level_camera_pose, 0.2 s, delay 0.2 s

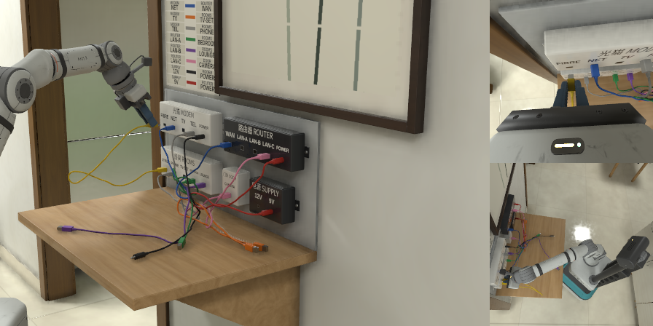R -262 347 1965, 46 83 32, 57 0 -82, 14. Base. Camera 564, 0 23 97, 100 0 0
R434587741546583532557500418014 B500500500

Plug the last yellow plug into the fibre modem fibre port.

R436587743545583534559501419000
